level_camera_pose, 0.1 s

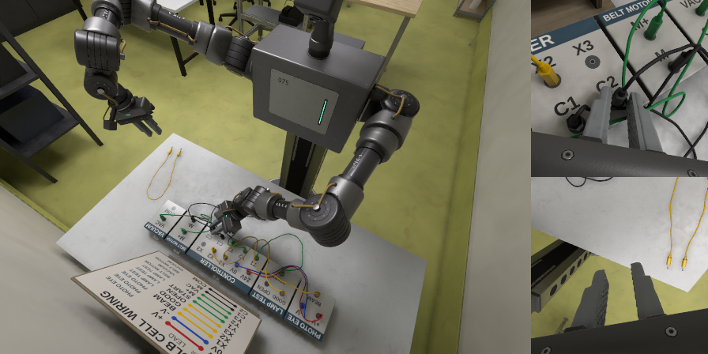R -357 597 551, 27 96 6, -96 27 -2, 26. L -171 871 315, -67 71 -22, -31 -1 95, 18. Base. Camera 946, 2 84 53, 100 -3 0
R411649388527596506404527498026 L457718329433571478469499595018 B500500500

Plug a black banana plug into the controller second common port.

L457717329433571478469499595024
